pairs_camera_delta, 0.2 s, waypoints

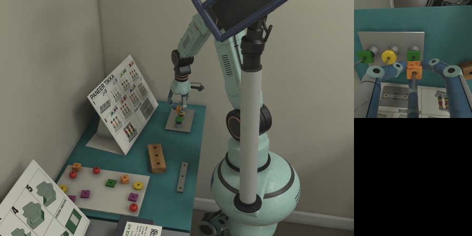R 12 -48 1558, -4 82 58, -64 42 -64, 27, tips 0 -20 147, 21 13 147, -17 10 146. Base. Camera 978, 4 -82 -58

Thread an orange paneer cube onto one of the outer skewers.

position x=-1 y=+21 z=+15 rotation rx=+0.2 ry=-0.1 rz=+0.1 grip=-15 thumb thumb_x=+1 thumb_y=+10 thumb_z=-4 index index_x=-12 index_y=-10 index_z=-6 middle middle_x=+8 middle_y=-5 middle_z=-4 | base forward=+0 left=+0 turn_left=+0.0
